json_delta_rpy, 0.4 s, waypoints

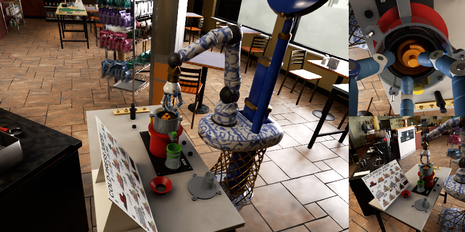R 426 23 294, 1 1 -100, 77 -64 0, 36, tips 0 -26 146, 21 13 146, -22 13 146. Base. Camera 834 1052 878, -34 -80 -50, -94 34 9

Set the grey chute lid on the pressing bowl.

{"arm": {"position": {"x": -33.1, "y": 88.7, "z": 5.3}, "rotation": {"roll": -0.2, "pitch": 0.5, "yaw": 0.0}, "grip": 0.53, "thumb": {"thumb_x": 0.0, "thumb_y": -19.7, "thumb_z": -0.1}, "index": {"index_x": 18.4, "index_y": 10.4, "index_z": 0.0}, "middle": {"middle_x": -17.9, "middle_y": 10.2, "middle_z": 0.2}}, "base": {"forward": 0.1, "left": -0.1, "turn_left": 0.0}}
